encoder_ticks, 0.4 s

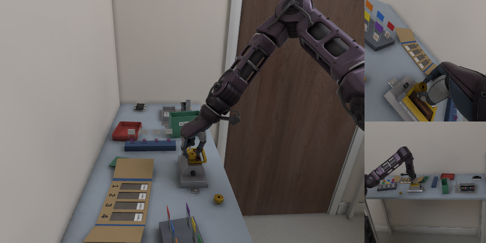R joints -23 128 -17 118 34 -6 84, 428 -351 88, 0 -1 -100, 98 19 0, 9, tips 12 24 104, 13 55 105, 5 37 54, -8 34 48, -18 34 44. Torso joints 636. Base. Camera 509 280 476, -7 -91 -41, -100 7 3
1785,3509,1851,3392,2434,1982,3005,9,12,24,104,13,55,105,5,37,54,-8,34,48,-18,34,44,636,0,0,2048

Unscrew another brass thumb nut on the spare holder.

1609,3541,1935,3096,2151,2585,2773,0,14,39,98,15,39,99,5,38,53,-8,35,47,-17,34,43,636,0,0,2048
